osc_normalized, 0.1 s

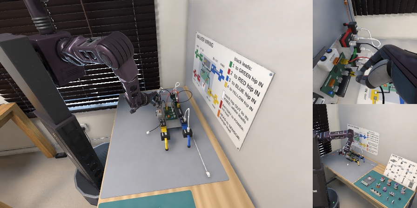R 266 -450 160, 47 -54 -70, 82 55 13, 3, tips 13 28 104, 13 49 106, 5 38 53, -9 36 47, -18 35 42. Base. Camera -259 -829 646, 64 49 -60, 56 -82 -8

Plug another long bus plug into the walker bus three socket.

[0.055, -0.052, -0.042, -0.032, 0.005, 0.035, 1.00, -0.001, 0.012, -0.006, 0.001, -0.012, -0.007, 0.000, 0.000, 0.000, 0.000, 0.000, 0.000, 0.000, 0.000, 0.000, 0.000, 0.000, 0.000]
